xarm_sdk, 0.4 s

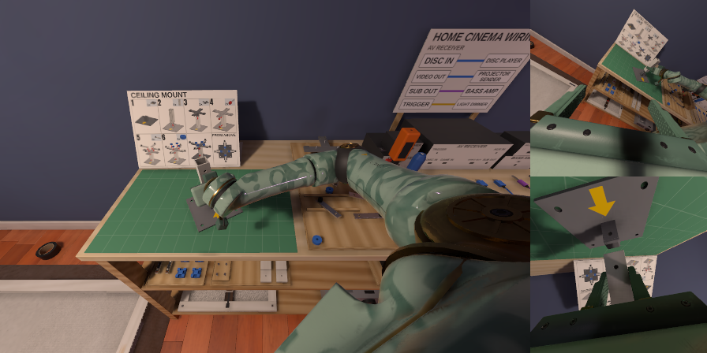R 574 -188 106, 81 -11 -57, 14 99 0, 34. L 292 367 317, 67 -56 -49, -46 -83 32, 110. Base. Head -40 43. Camera 141 -53 531, 57 -47 -68, -64 -77 0
right.set_servo_cartesian([573.8, -188.3, 106.4, 179.8, 54.9, 171.9])
right.set_gripper_position(260)
left.set_servo_cartesian([291.9, 366.9, 317.0, 146.8, -54.6, -1.3])
left.set_gripper_position(850)
base.move(0.0, 0.0, 0.0)
head.move(-39.5, 42.5)

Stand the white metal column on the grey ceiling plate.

right.set_servo_cartesian([572.8, -189.0, 96.9, 179.8, 54.9, 171.4])
right.set_gripper_position(180)
left.set_servo_cartesian([291.8, 367.0, 317.0, 146.8, -54.6, -1.3])
